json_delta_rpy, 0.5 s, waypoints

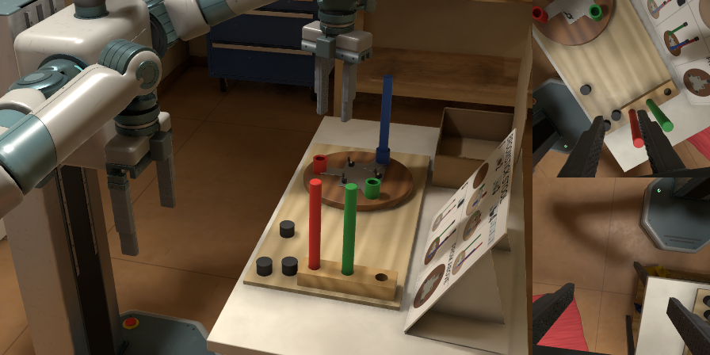R 331 -390 329, 0 0 -100, 2 100 0, 128. L 545 23 361, 0 0 -100, 92 -40 0, 46. Base. Camera 776 -1236 944, -25 83 -50, 96 27 -2

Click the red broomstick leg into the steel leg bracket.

{"right": {"position": {"x": -0.1, "y": -0.2, "z": 0.1}}, "left": {"position": {"x": -14.5, "y": -94.9, "z": -68.5}, "rotation": {"roll": -0.4, "pitch": 0.1, "yaw": 1.2}}}
